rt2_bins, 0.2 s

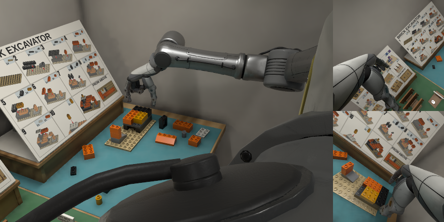R 750 -381 86, -1 1 -100, 96 29 -1, 49, tips 11 6 134, 16 95 135, 7 47 80, -11 44 71. L 607 185 370, 0 0 -100, -100 0 0, 104, tips 9 10 133, 25 -112 135, 6 -113 135, -11 -113 131. Base. Camera 87 282 581, 55 -67 -50, -77 -63 0

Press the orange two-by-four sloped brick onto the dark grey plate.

0 123 129 131 128 128 128 131 128 127 128 129 129 128 128 128 128 128 128 128 128 128 128 128 128 128 0 128 128 128 128 128 128 128 128 128 128 128 128 128 128 128
